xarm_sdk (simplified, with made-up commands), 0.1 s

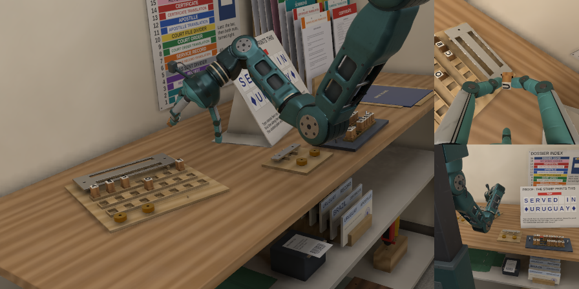R 633 1 137, 69 9 -72, 4 -100 -8, 81, tips 0 -16 153, 14 8 150, -99 57 134. Base. Camera -237 947 519, 59 -74 -34, -80 -60 -8
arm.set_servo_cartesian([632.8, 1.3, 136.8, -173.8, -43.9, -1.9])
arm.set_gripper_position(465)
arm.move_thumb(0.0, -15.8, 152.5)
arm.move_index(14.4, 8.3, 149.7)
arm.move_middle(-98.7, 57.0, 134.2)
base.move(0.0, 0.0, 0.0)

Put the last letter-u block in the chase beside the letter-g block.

arm.set_servo_cartesian([597.9, -52.5, 134.3, -166.8, -35.7, -21.6])
arm.set_gripper_position(379)
arm.move_thumb(0.0, -10.5, 149.7)
arm.move_index(8.1, 4.7, 146.4)
arm.move_middle(-98.8, 57.1, 134.2)
base.move(0.1, 0.0, 0.0)
